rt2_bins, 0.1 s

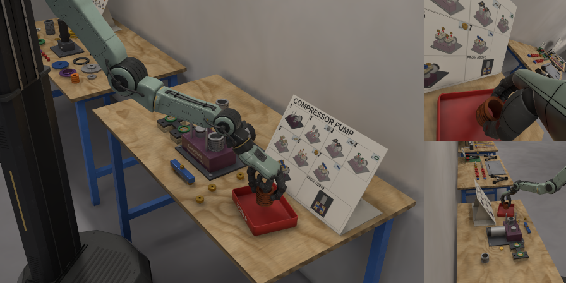R 771 -29 88, 0 0 -100, 99 -14 0, 47, tips 20 24 148, 31 90 150, 9 90 149, -14 51 67. Base. Camera 1029 -1315 1103, -27 80 -54, 95 31 -1

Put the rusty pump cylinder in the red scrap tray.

0 128 128 119 128 128 128 183 128 128 128 128 128 128 128 128 128 128 128 128 128 128 128
